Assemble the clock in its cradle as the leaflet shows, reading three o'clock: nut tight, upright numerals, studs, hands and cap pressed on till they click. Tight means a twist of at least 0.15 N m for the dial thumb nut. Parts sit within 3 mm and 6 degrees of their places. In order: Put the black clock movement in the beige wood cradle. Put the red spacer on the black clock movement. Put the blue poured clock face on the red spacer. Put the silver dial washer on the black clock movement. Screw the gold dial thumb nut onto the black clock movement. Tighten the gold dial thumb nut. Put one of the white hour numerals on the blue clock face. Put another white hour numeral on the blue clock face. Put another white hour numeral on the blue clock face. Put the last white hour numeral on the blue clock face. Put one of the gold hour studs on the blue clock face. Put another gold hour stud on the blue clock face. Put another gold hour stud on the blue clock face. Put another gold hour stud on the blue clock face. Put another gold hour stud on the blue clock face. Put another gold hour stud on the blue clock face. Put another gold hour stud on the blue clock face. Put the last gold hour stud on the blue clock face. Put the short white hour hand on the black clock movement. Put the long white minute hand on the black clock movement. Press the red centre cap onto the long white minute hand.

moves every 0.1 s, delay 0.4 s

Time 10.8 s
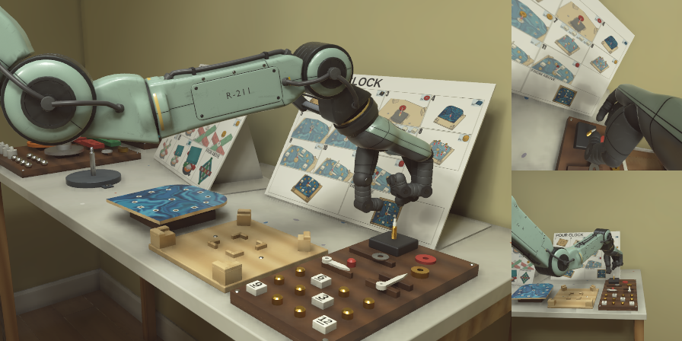C514 R553563450508600503594492534013t522532628i524575630m508553590r486548580e439514410

R500501501t500501500i500500501m499500500
R500506501t500501500i500499500
R500513501i500502500
R500519501i500501500
R500521501
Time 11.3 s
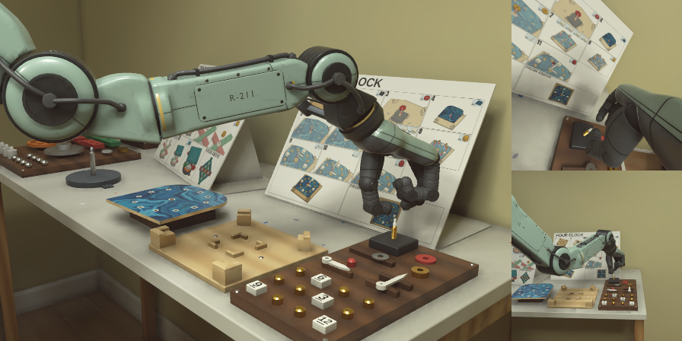C514 R554564449509600503594491534007t522537628i524573630m508553589r486548579e440513409

R500516501m501500500
R500510500
hold
R500501500
hold
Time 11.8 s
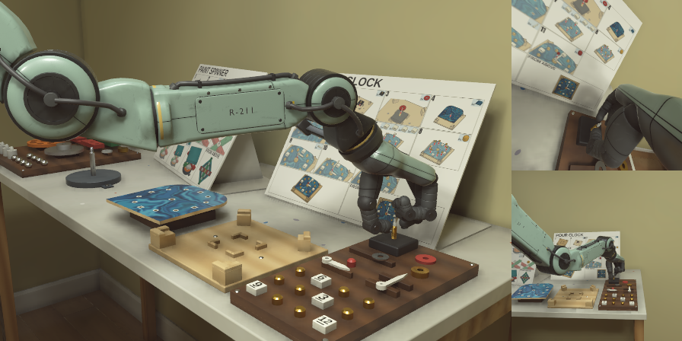C514 R554573450508600503594491534007t522538628i524575631m508553590r486548579e441513409

hold
Rt500501500i500498500
Rt500504500i500495500
Rt500504500
Rt500504500i501495500
Ri501495500
Rt500503500i501495500
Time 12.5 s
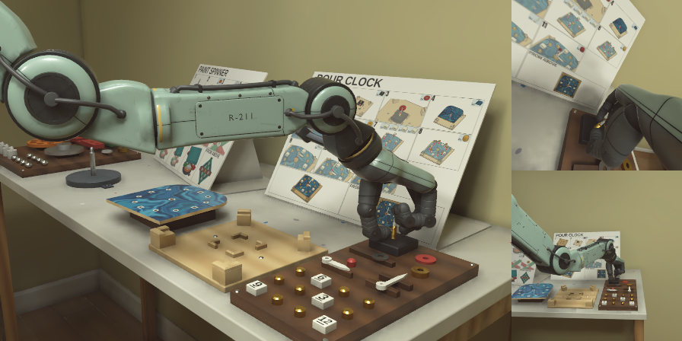C514 R554574450509600503594491534005t522539628i524573631m508553590r486548579e441513409

Rt500503500i501495500
Rt500499500i500499500
Rt500501499i500498498m500500499r500500499
Rt500504497i500496496m500499496r500500497
Rt501506497i501495497r500500496
R500496500m500500496
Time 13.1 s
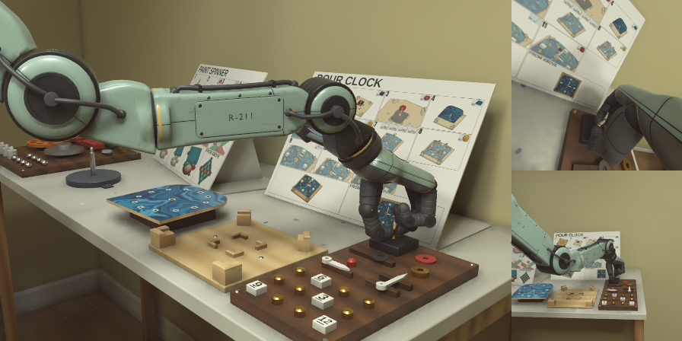C514 R554574450509600503594491534000t522543629i525566632m508553590r486548579e441513409

R500491500i501495498m500500496r500500497
R500488500t501505498m500500496r500500497
R497488500m500500496r500501497
R488490501m500500496r500501497
R478493502
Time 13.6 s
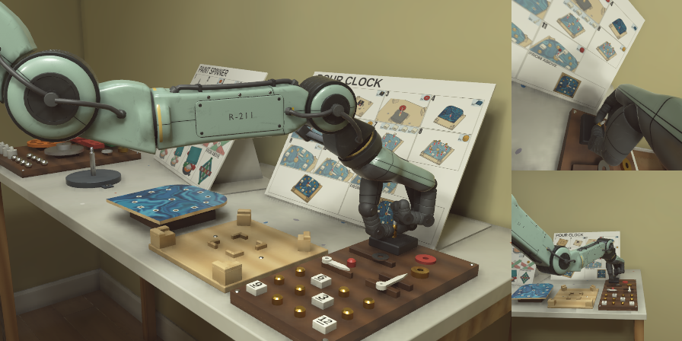C514 R554572450509600503594491534000t522544628i525565630m508552584r486548575e440513409

R466496503500501500500m500500497r500501497
R457497504
R451499505500502501500m500501498r500501498
R450500505500502501500
R450501505500502501500m500501499r500502498
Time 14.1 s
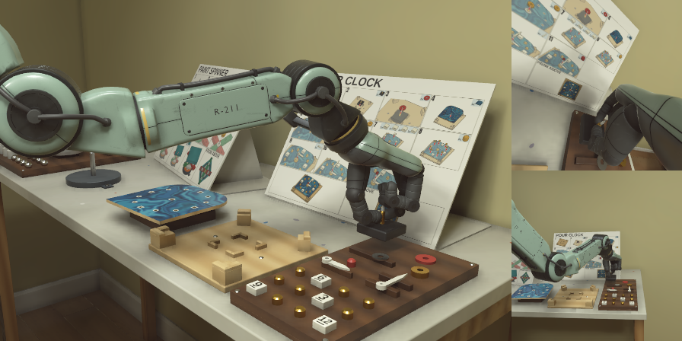C514 R545568450509600503594490533000t522544628i525565630m508552578r486550570e432521408

R451501505500502501500
R451502505
R451504505500501501500
R454507504500502501500
R459510504
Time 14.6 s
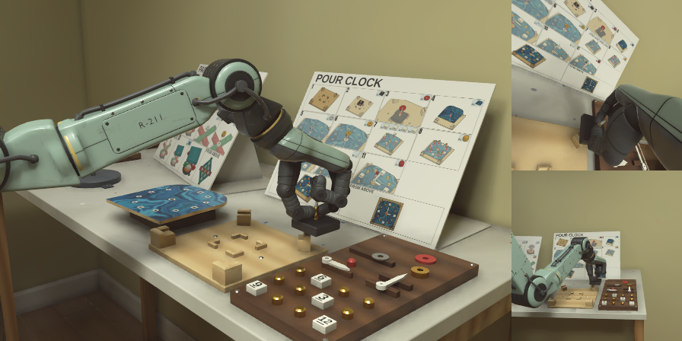C514 R519567453510599503595490530000t522543628i525565630m508554576r486552567e409534405

R470510504
R480507503
R490504501
hold
hold
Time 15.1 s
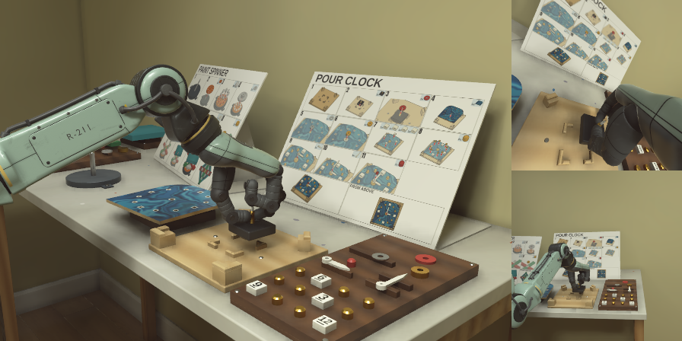C514 R496571455510599503596490528000t522544628i525565630m508554576r486552567e391539400

hold
R499505500502498498500
R498510500504496496500
R498511500504496497500
R499509499
R500506499500500500500
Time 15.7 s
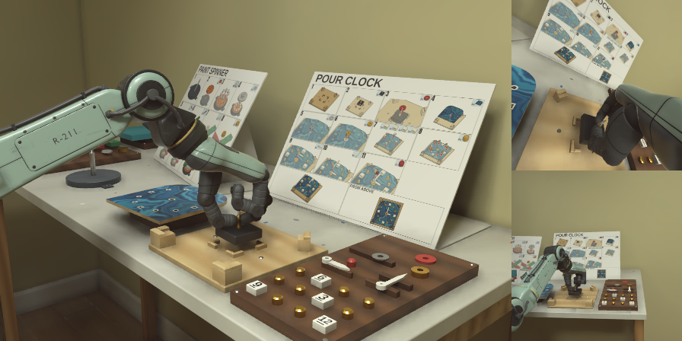C514 R493572456509599504595490528000t522544628i525565630m508554576r486552567e388540398

hold
R501503500
hold
hold
R501501499500498501500
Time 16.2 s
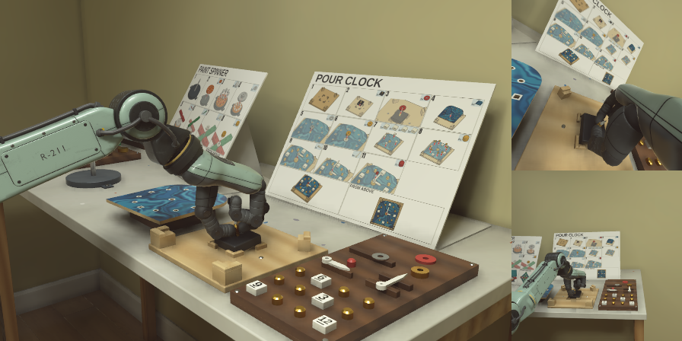C514 R493576456513599508594485532000t523543628i525565630m508554576r486552567e385541396

R502499499500496501500
R502499500500497500500
R502500501
R501501501500502500500
R501500501500504500500
R500500501500505500500
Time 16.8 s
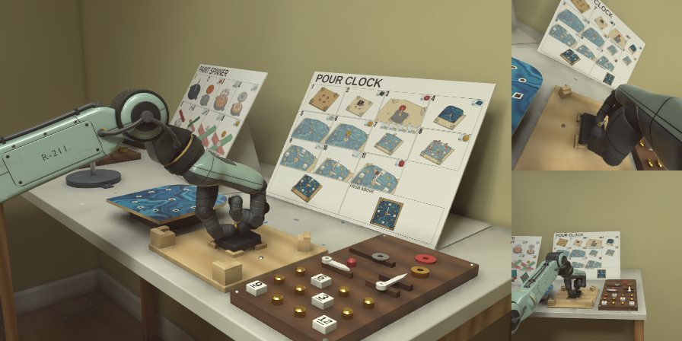C514 R493575456512599508593486535000t523543628i525564630m508554576r486552567e385541396

R499501501500506500500
R499501500
R500500499
R501500499499498501500
R501500499500496501500
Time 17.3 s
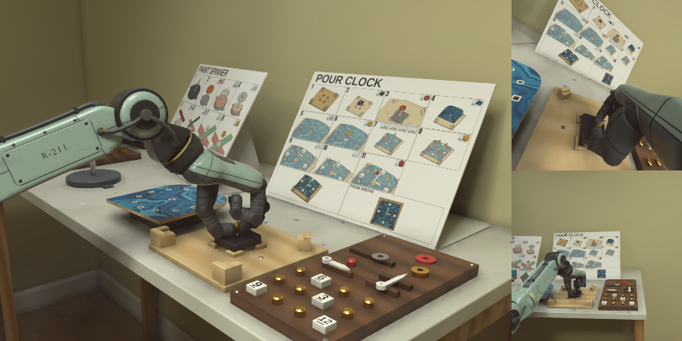C514 R493575456513599508594485530000t523543628i525565630m508554576r486552567e385541397

R501500499500495500500
R501500499500495500500
R501502500500499500500
R500503501500503500500
hold
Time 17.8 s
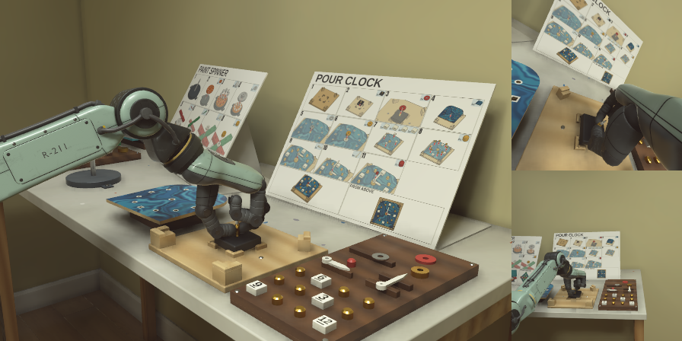C514 R493575456512599508594486532000t522543628i525565630m508554576r486552567e385541396

R500502500
hold
hold
Rt501504498i501496498
Rt500501500i500499500
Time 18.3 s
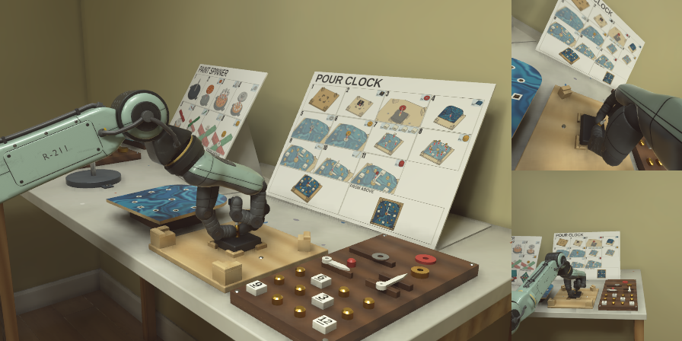C514 R493576456512599508594486532000t522543628i525565630m508554576r486552567e385541397

Rt500499500i500501500
hold
Rt500499500
Rt500499500i500501500
Rt500496500i499503500
Rt500491502i499510500m500499504r500498504
Rt500490502i498512500m500499508r500498506
Rt500489502i499511500m500498509r500499506
Rt500489502i499506500m499500507r500499507
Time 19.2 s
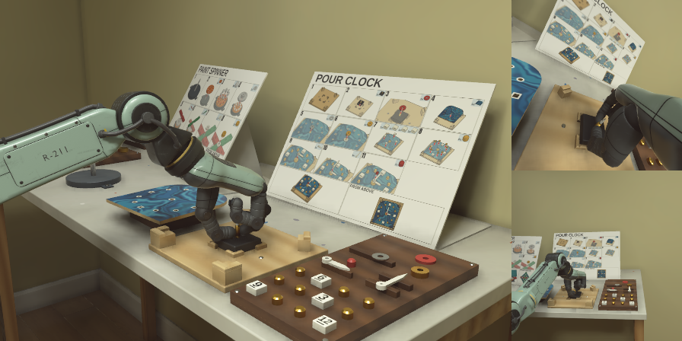C514 R493577456512599508594486532001t522541628i525568631m508554576r486552567e385541397

Rt500491501m499500505r500499506
R500500500t500493500r500498505
R500494499m500500502
R502486499t500498500
R510479498t500504500
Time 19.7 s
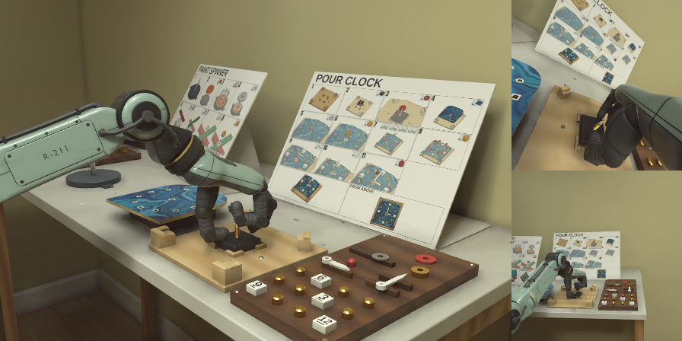C514 R493576456512599508594486532020t522528629i523581631m508552587r486549577e386541397

R520478495499499501500t500506500
R532485492t500506500
R541494489499498502500
R546499488498498503500
R548500487498498502500
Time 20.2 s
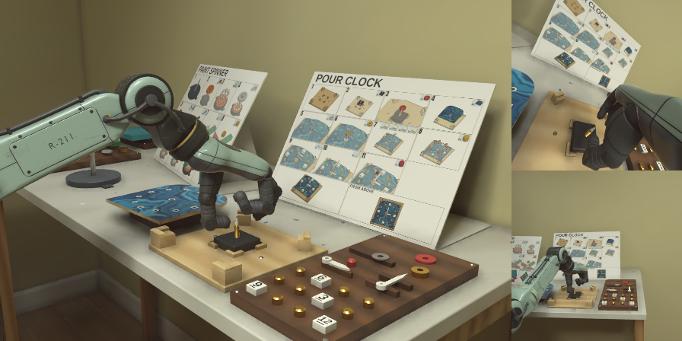C514 R497568455512599507594486532020t522527629i523582631m508552589r486548579e391540399

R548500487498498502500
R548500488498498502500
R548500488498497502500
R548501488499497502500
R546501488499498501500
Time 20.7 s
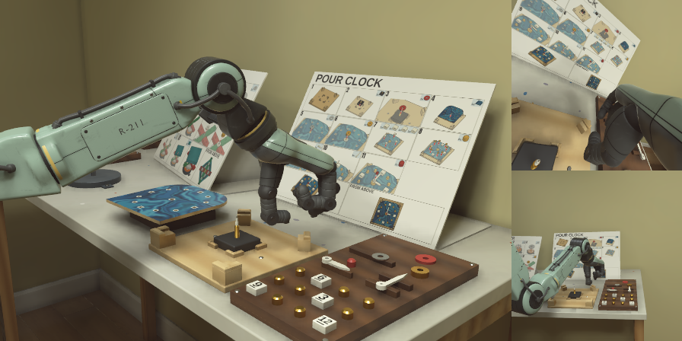C514 R522567448506600504593493536017t522531629i523582631m508552589r486548579e413532403

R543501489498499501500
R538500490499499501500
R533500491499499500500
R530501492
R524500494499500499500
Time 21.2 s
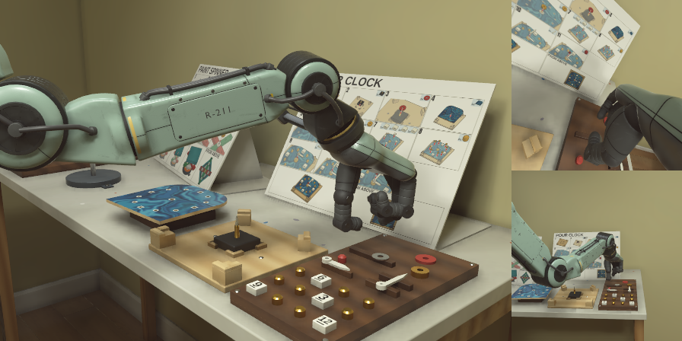C514 R547568441501600501591499541017t522531629i523582631m508552589r486548579e438517404

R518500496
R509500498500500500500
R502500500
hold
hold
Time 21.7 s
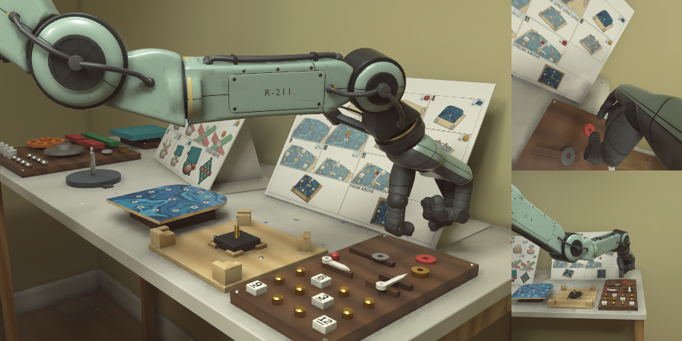C514 R562568437500600500591500542017t522531629i523582631m508552589r486548579e453501404

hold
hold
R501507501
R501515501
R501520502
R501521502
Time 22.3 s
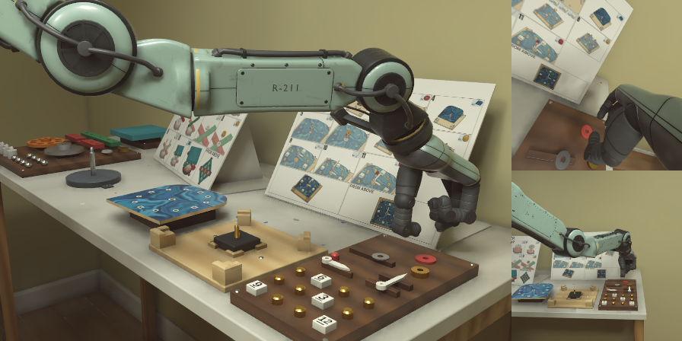C514 R563568437500600500591500542017t522531629i523582631m508552589r486548579e454500404

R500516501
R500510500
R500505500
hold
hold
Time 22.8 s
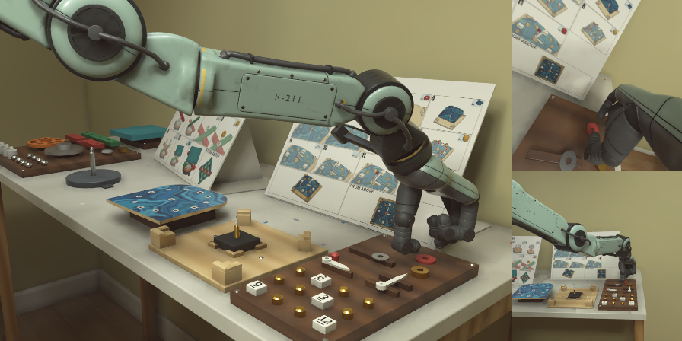C514 R563577438499600500591501542017t522531629i523582631m508552589r486548579e458494405

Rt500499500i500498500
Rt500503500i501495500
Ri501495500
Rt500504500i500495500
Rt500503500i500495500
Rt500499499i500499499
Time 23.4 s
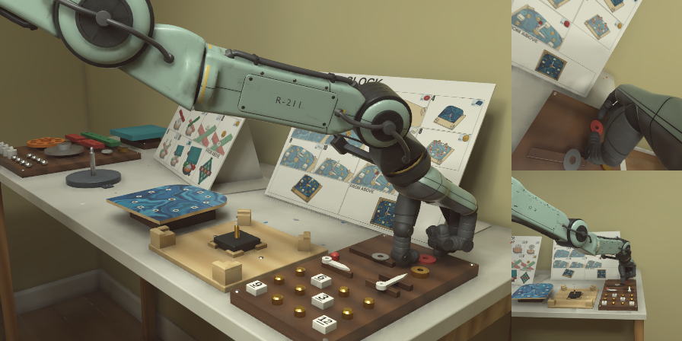C514 R563579438499600500591500542017t522531629i523581631m508552589r486548579e459492406

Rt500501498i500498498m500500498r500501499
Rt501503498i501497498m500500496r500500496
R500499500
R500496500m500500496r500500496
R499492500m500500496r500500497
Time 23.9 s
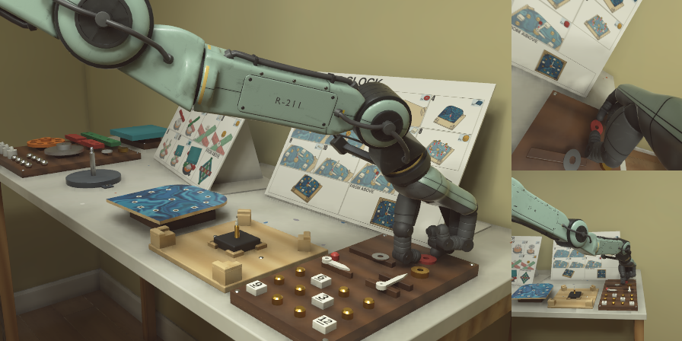C514 R563579438500600500591500542012t522532629i524576630m508552589r486548579e458493406

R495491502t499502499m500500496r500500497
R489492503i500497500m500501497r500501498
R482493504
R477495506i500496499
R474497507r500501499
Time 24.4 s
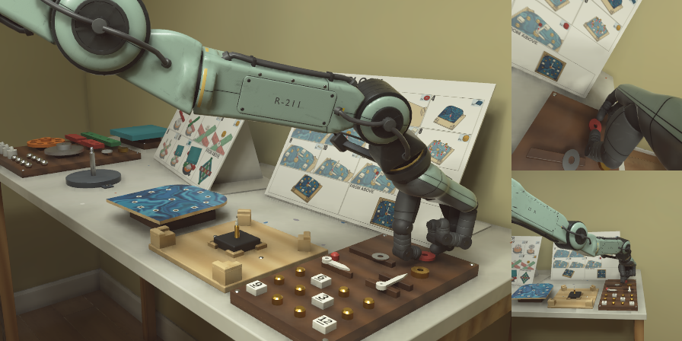C514 R563576438500600500591500542010t523534629i524576630m508552582r486548573e455498405

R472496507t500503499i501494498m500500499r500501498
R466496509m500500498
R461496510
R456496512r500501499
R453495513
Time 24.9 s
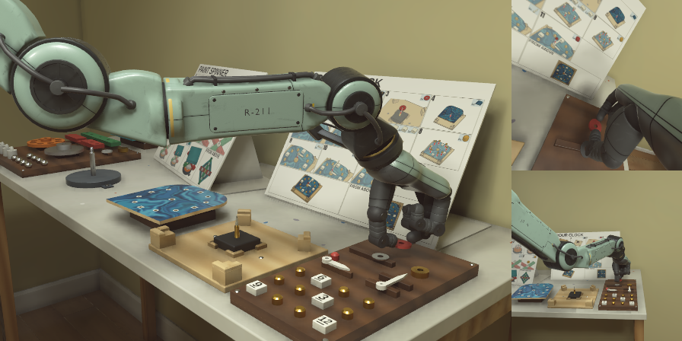C514 R552573441500600500591500542010t522535629i523576631m508553580r486550571e441514405

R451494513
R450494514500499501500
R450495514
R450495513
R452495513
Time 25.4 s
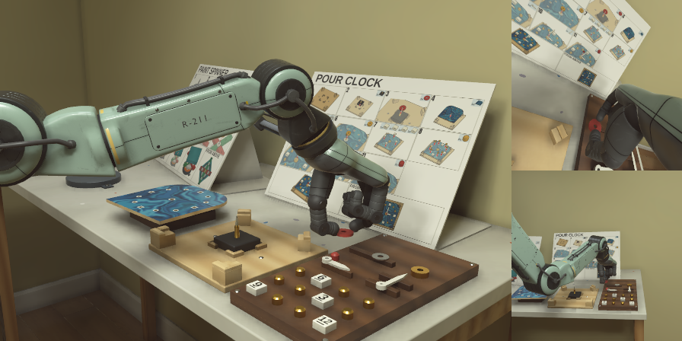C514 R531570446501600500591499542010t522535629i524575631m508553578r486551569e424526405

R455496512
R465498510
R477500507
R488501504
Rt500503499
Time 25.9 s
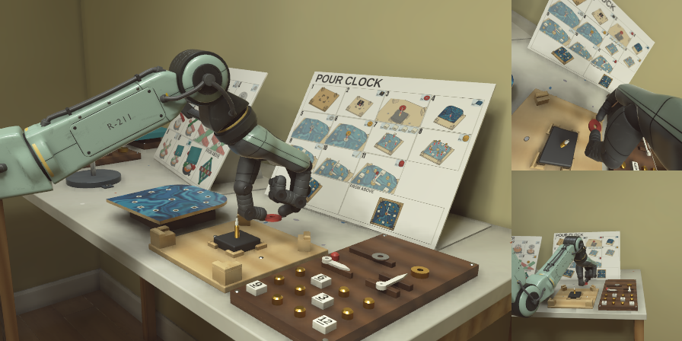C514 R501567454501600500591499542010t522535629i524575631m508553578r486551569e400537402

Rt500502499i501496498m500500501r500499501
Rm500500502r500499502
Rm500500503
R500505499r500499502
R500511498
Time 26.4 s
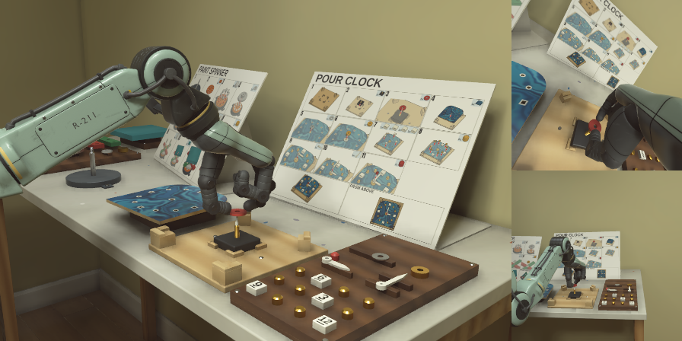C514 R493566456500600500591500542010t522534629i524575631m508553578r486551569e396538402

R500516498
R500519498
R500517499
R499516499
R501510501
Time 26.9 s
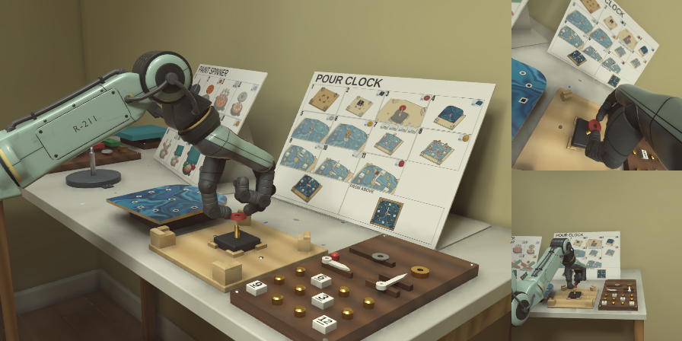C514 R493570456500600500590500543011t522534629i524575631m508553581r486549572e395539401

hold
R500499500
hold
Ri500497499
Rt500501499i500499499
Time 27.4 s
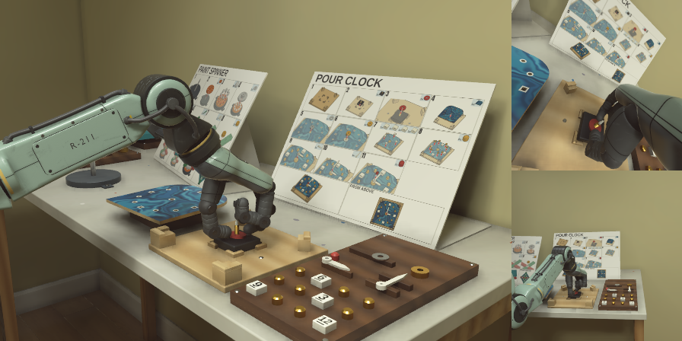C514 R493576456500600500590500543010t523535629i524575631m508553581r486549572e393539400

Rt500499500i500501500
hold
Rt500498500i500501500
R500500500t500497500i500504500m500500502r500500502
Rt500496500i499506500m500499505r500499504
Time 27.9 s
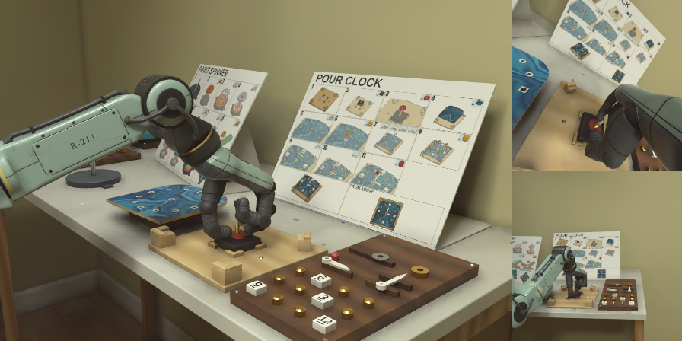C514 R493576456500600500590500543010t523535629i524575631m508553581r486549572e393539400

Rt500498500m500499506r500499505
Rm500500505r500499505
hold
Rm500500502r500500502
R500493500i500500499
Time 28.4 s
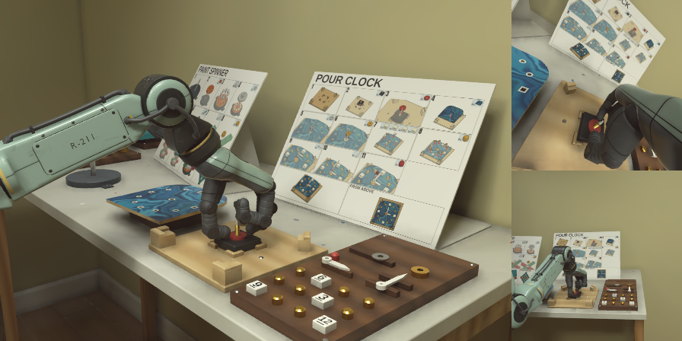C514 R493576455500600500590500543017t523530629i523581631m508552585r486549575e393539400

R500484500
R500474502
R500467505
R501471509
R501482511
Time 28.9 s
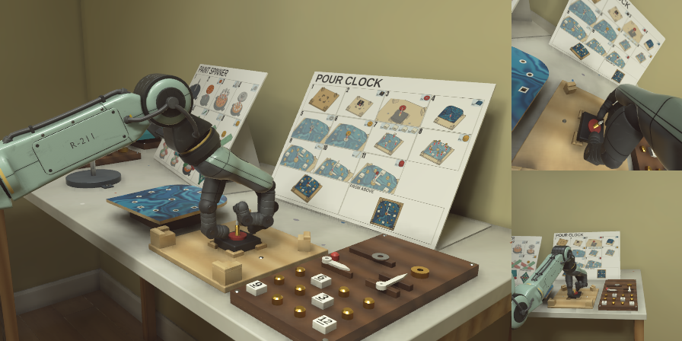C514 R493574455500600500590500543017t523530629i523582631m508552589r486548579e394539400

R501491509
hold
hold
hold
Rt502502500i500502502
